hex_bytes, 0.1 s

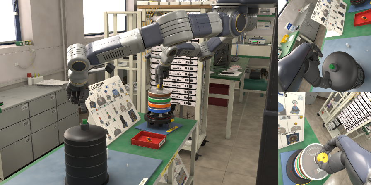R 113 363 1591, 0 100 0, -17 0 99, 23, tips 15 27 124, 24 65 125, 6 66 125, -10 42 56, -22 42 51. L -197 332 1019, 0 100 0, 24 0 -97, 30, tips 16 -16 107, 16 -78 107, 7 -44 74, -10 -40 66, -21 -39 59. Base. Camera 611, 0 25 97, 100 0 0

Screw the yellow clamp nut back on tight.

8097F67F4800800800E9D800800800800800800800800800800800800800800800800800800800800800B03800800800800800800800800800800800800800800800800800800
